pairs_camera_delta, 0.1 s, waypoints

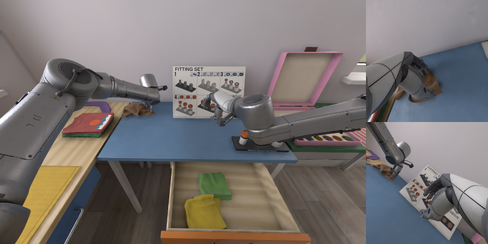R 114 -44 579, -17 39 91, -29 -90 33, 40, tips 14 23 134, 26 79 136, 7 79 135, -11 43 71. L -208 -91 860, -1 77 63, 51 55 -66, 48, tips 13 -19 134, 25 -83 135, 7 -83 135, -11 -43 72. Base. Head 0 38. Camera 1256, 0 -78 -62

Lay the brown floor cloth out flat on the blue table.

R: position x=-1 y=+0 z=+1 rotation rx=-0.2 ry=+0.2 rz=-0.2 grip=-1 thumb thumb_x=+0 thumb_y=+0 thumb_z=+0 index index_x=+1 index_y=+0 index_z=+0 middle middle_x=+0 middle_y=+0 middle_z=+0 ring ring_x=+0 ring_y=+0 ring_z=+0 | L: position x=-1 y=+8 z=+8 rotation rx=+0.3 ry=-0.1 rz=+0.1 grip=+1 thumb thumb_x=+0 thumb_y=+0 thumb_z=+0 ring ring_x=+0 ring_y=+0 ring_z=+0 | base forward=+0 left=+0 turn_left=+0.0 | head pan=-0.6 tilt=+0.3
